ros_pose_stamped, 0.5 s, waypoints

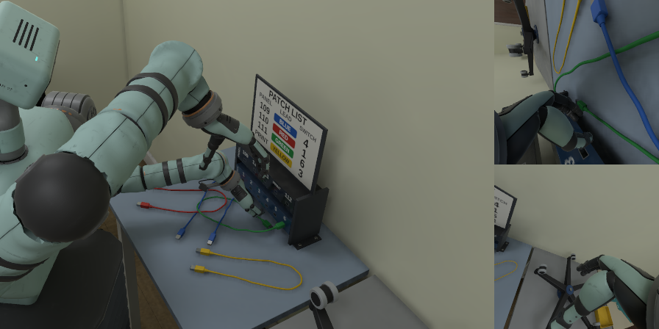R 405 -1 1309, 0 0 -100, 100 0 0, 81, tips 13 -10 103, 18 89 104, 3 90 105. L 471 442 824, 50 50 -71, -56 81 17, 30, tips 13 -18 104, 20 -61 105, 5 -61 105. Base. Camera 420 -664 1824, 1 80 -61, 100 4 8
right_pose: {position: {x: 0.4050, y: -0.0005, z: 1.3085}, orientation: {x: -0.707, y: -0.707, z: 0.001, w: 0.002}}
right_gripper: {position: 0.0806}
right_thumb: {thumb_x: 0.0126, thumb_y: -0.0103, thumb_z: 0.1033}
right_index: {index_x: 0.0178, index_y: 0.0890, index_z: 0.1043}
right_middle: {middle_x: 0.0034, middle_y: 0.0896, middle_z: 0.1053}
left_pose: {position: {x: 0.4710, y: 0.4420, z: 0.8242}, orientation: {x: -0.243, y: 0.892, z: 0.188, w: 0.332}}
left_gripper: {position: 0.0303}
left_thumb: {thumb_x: 0.0132, thumb_y: -0.0178, thumb_z: 0.1042}
left_index: {index_x: 0.0199, index_y: -0.0606, index_z: 0.1054}
left_middle: {middle_x: 0.0055, middle_y: -0.0609, middle_z: 0.1055}
base: {forward: 0.0000, left: 0.0000, turn_left: 0.000}

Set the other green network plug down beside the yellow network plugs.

right_pose: {position: {x: 0.4047, y: -0.0005, z: 1.3087}, orientation: {x: -0.707, y: -0.707, z: 0.001, w: 0.002}}
left_pose: {position: {x: 0.4790, y: 0.4515, z: 0.8149}, orientation: {x: -0.240, y: 0.885, z: 0.192, w: 0.351}}
left_gripper: {position: 0.0309}
left_thumb: {thumb_x: 0.0131, thumb_y: -0.0177, thumb_z: 0.1042}
left_middle: {middle_x: 0.0055, middle_y: -0.0611, middle_z: 0.1055}
base: {forward: 0.0002, left: 0.0002, turn_left: 0.000}
